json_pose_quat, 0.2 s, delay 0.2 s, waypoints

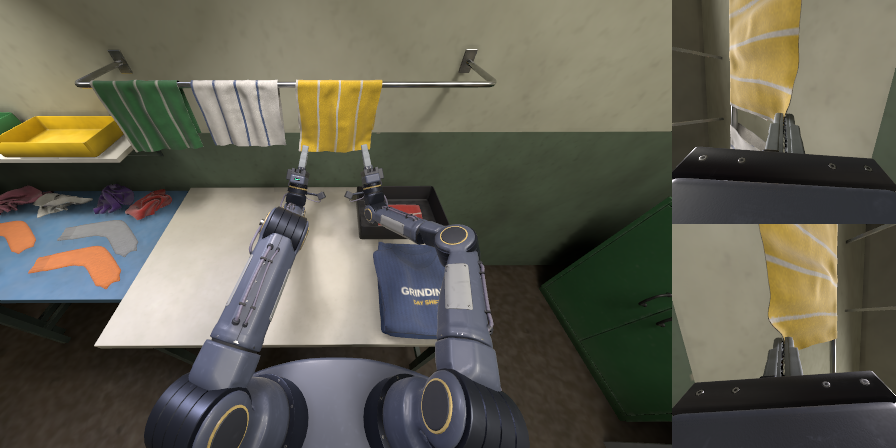R 775 -98 1167, 65 21 73, -74 -1 67, 2. L 775 103 1164, 65 -20 73, 74 1 -67, 2. Base. Head 0 49. Camera 53 -1 1604, 66 0 -75, 0 -100 0
{"right": {"position": [0.775, -0.098, 1.167], "rotation": [0.627, 0.181, 0.321, 0.686], "gripper": 0.002}, "left": {"position": [0.775, 0.103, 1.164], "rotation": [0.633, -0.183, 0.320, -0.681], "gripper": 0.002}, "base": [0.000, 0.000, 0.000], "head": [-0.001, 0.851]}

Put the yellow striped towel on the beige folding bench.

{"right": {"rotation": [0.628, 0.182, 0.322, 0.684], "gripper": 0.003}, "left": {"position": [0.775, 0.103, 1.165], "rotation": [0.633, -0.184, 0.318, -0.681], "gripper": 0.003}, "base": [0.000, 0.000, 0.001], "head": [0.001, 0.851]}
